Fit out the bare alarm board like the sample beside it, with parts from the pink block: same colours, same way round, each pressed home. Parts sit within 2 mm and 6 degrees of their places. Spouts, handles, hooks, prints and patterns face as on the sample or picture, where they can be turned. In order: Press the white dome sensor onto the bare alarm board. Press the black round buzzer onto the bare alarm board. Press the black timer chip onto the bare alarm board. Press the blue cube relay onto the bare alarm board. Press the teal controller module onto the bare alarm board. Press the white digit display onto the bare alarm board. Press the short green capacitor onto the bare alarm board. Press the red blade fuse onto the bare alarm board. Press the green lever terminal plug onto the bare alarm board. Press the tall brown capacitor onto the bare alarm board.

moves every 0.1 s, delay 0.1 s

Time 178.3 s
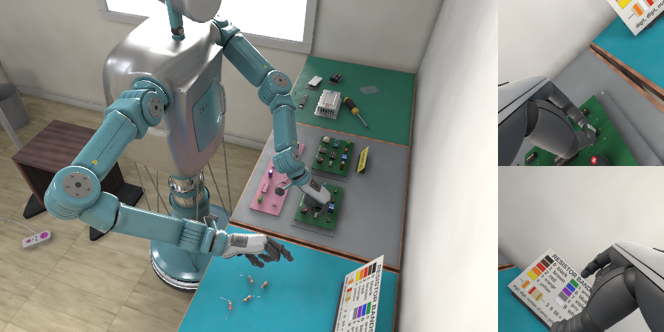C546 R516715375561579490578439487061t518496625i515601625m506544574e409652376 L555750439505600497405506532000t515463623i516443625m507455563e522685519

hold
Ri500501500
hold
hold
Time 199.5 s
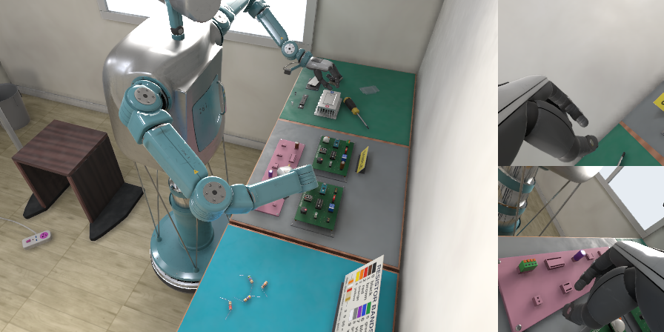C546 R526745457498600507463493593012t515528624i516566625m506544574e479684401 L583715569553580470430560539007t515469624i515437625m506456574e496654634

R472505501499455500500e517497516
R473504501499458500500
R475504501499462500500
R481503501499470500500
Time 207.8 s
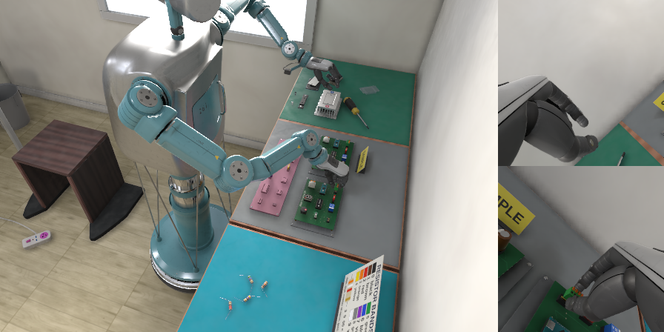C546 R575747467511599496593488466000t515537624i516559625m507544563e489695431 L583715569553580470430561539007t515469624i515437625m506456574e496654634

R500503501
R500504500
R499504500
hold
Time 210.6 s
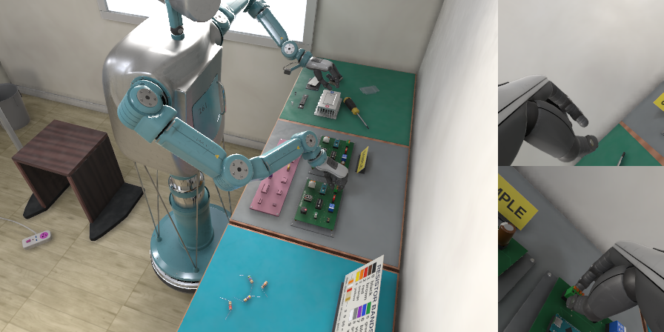C546 R575750467512599494593487465000t515539624i516559625m507545563e489696433 L583715569553580470431561539007t515469624i515437625m506456574e496654634

R498507500
R499505500
R499503500
R499503500
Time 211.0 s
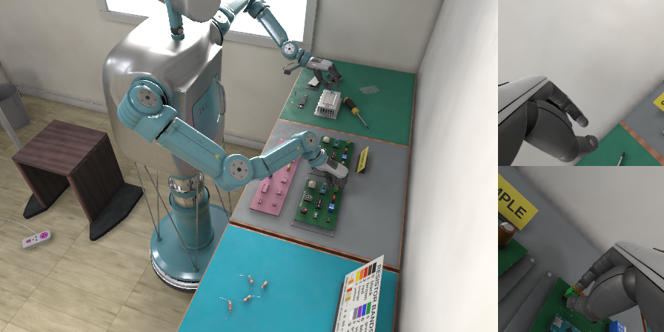C546 R575750467511599495593487465000t515539624i516559625m507545563e489696433 L583715569553580470430561539007t515469624i515437625m506456574e496654634

R499503500
hold
hold
R500500500500500500500
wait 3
Rt503525489i505475489
R499502500t501509497i502491497
R499503500t500499500i500501500
Rt500499500i500501500
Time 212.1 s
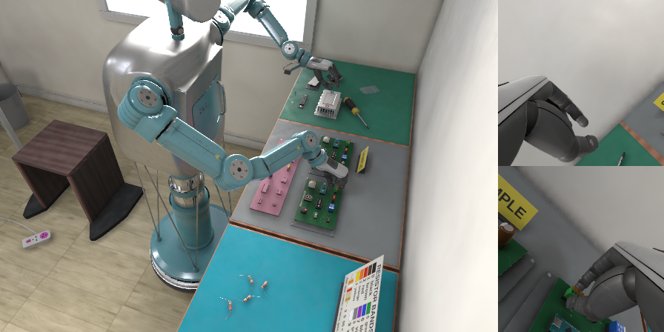C546 R575750467511599495593487465000t515538624i516561625m507545563e489696433 L583715569553580470430561539007t515469624i515437625m506456574e496654634

Rt500498500i500501500
Rt500498500i500501500
Rt500493500i499503500m500500502
Rt500493500i499504499m500501504
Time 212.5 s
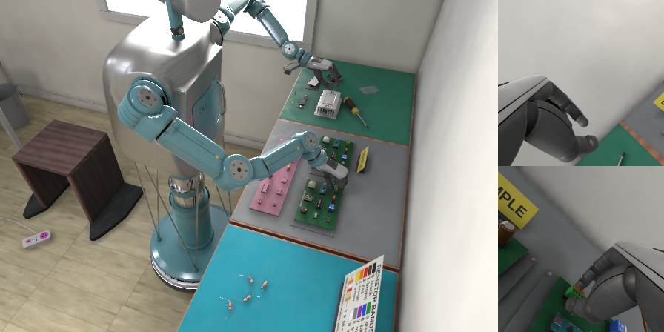C546 R575751467511599495593488465004t515535624i515563626m507545564e489697433 L583715569553580470430561539007t515469624i515437625m506456574e496654634

Rm500499506
Ri500501500m500500504
Ri500498501m500498505
R500499500
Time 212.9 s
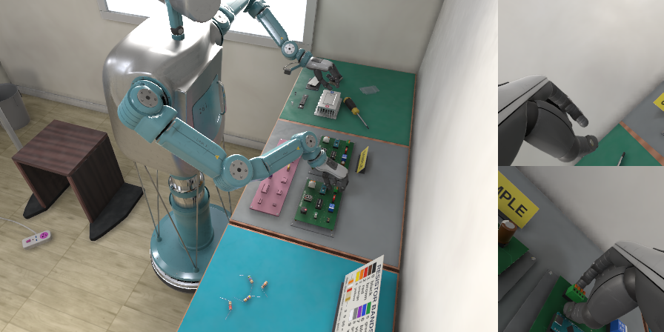C546 R575751467511599495593488465010t515530624i515566625m507544570e489697433 L583715569553580470430561539007t515469624i515437625m506456574e496654634

R500498500i500498500m499499504
R500498500
R500497500
R500494500
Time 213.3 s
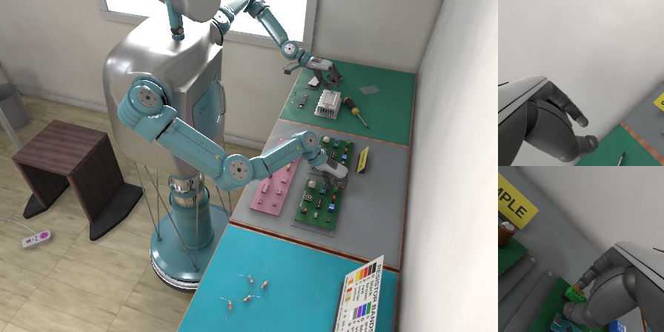C546 R575750467511599495593488465009t515530624i515564626m506543573e489696433 L583715569553580470430561539007t515469624i515437625m506456574e496654634

R500490500
R500485500
R499481502500498500500
R495486510500493501500
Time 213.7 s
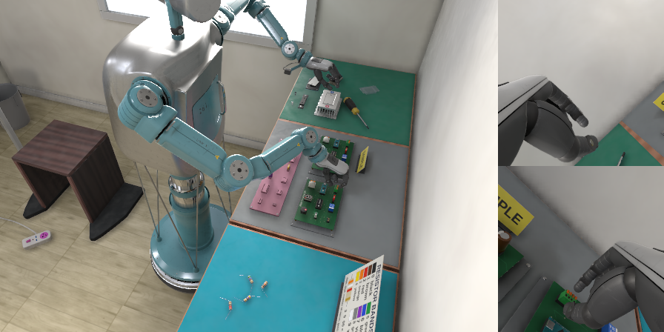C546 R575745467511599495593488465009t515530624i515564626m506543574e489696432 L583715569553580470430561539007t515469624i515437625m506456574e496654634

R490493520500487501500
R484498533500478502500
R479500543500471502500e498500493
R476501549501467502500e500498495
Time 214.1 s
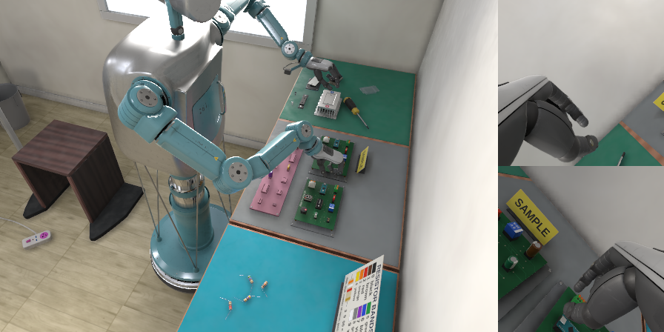C546 R570742477510599497599489488009t515530624i515564626m506543574e489695429 L583715569553580470430561539007t515469624i515437625m506456574e496654634

R476501551501465502500e502496499
R476501552500464503500e505495504
R475502553500465503500e508494509
R475505553500465503500e510493514
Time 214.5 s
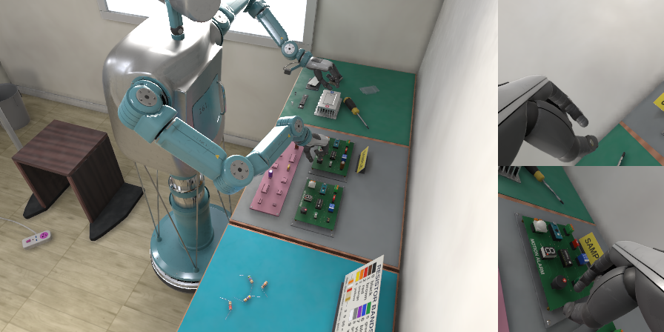C546 R558743501507600502590493543009t515530624i515564626m506543574e490693430 L583715569553580470430560539007t515469624i515437625m506456574e496654634

R476506551500466502500e511491518
R478506546500469502500
R482505538500474502500
R488503525500482501500
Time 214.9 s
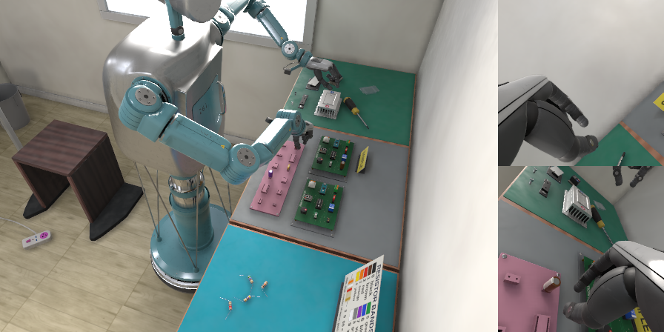C546 R549745519503600503566496575009t515530624i515564626m506543574e494691436 L583715569553580470430561539007t515469624i515437625m506456574e496654634

R494501514500491500500
R498501505500496500500
hold
hold
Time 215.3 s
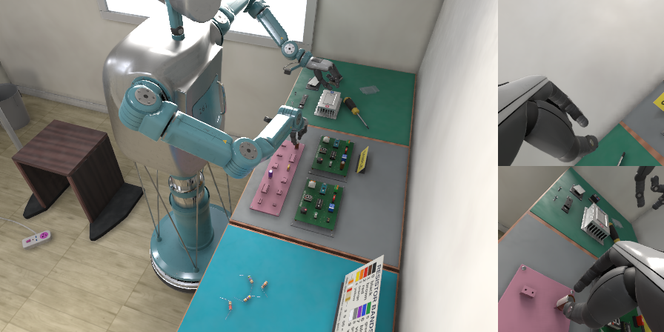C546 R546746524502600503556496583009t515530624i515564626m506543574e495690441 L583715569553580470430561539007t515469624i515437625m506456574e496654634

hold
R500501500500501500500t500496501i500504500
R501503499
R501505499501501501500i500503500m500500501
R501506500t500499500
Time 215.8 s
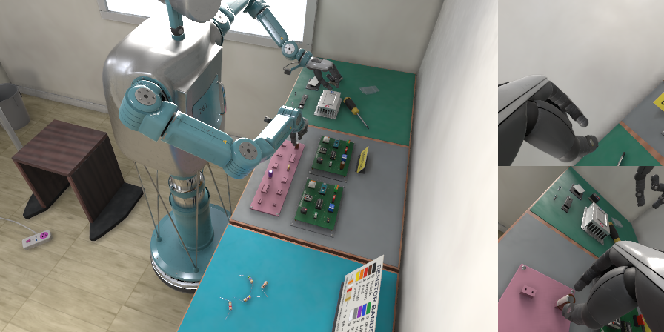C546 R547747524502600503557496582014t515527625i515567626m506543574e495690441 L583715569553580470430561539007t515469624i515437625m506456574e496654634

R500506500
R500505500
R500505500
R500505500
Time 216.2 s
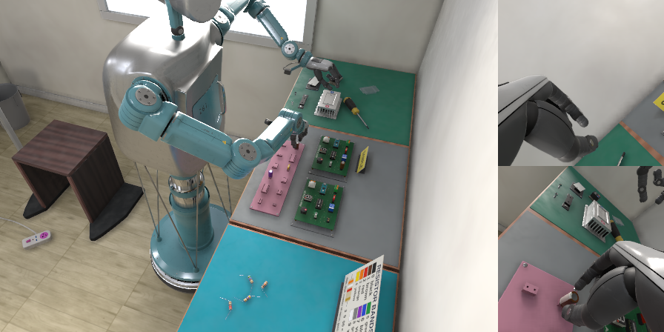C546 R547749524502600504557496582014t515526625i515568626m506543574e494691441 L583715569553580470430561539007t515469624i515437625m506456574e496654634

R500506500
R500505500
R500504500
hold
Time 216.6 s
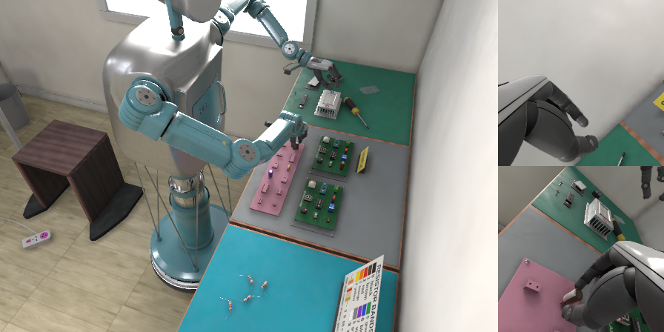C546 R547751524501600504557496582014t515526625i515568626m506543574e494692442 L583715569553580470430561539007t515469624i515437625m506456574e496654634

hold
R500500501
hold
Rt500504500i500497500
Rt500506500i500495500
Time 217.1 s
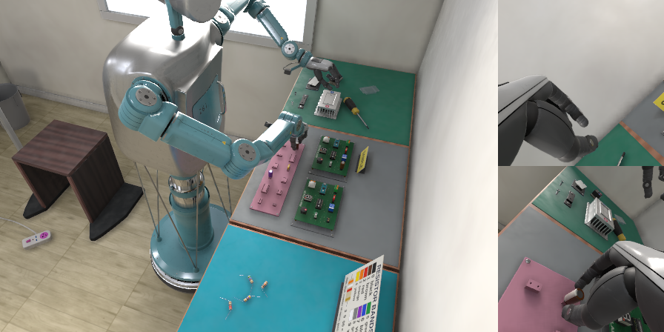C546 R547752524502600504557496582014t515526625i515568626m506543574e494692442 L583715569553580470430561539007t515469624i515437625m506456574e496654634

Rt500506500i500495500
Rt500505500i500494500
Rt500505500i500494500
Rt500505500i500494500
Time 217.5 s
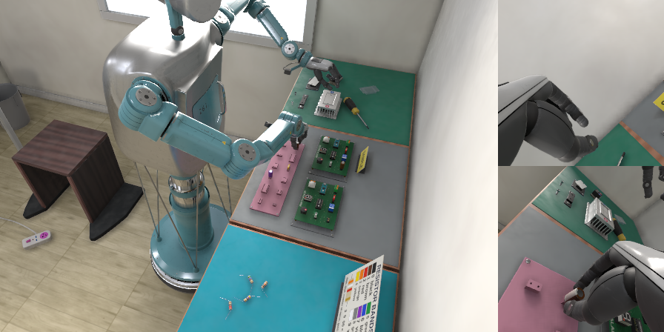C546 R547752524502600504557496582005t515532625i516562626m506543574e494692442 L583715569553580470430561539007t515469624i515437625m506456574e496654634

Rt501503499i501496499
Rt501508497i501492497m500500498
Rt501513495i502487495m500500497
Rt501514495m500500497
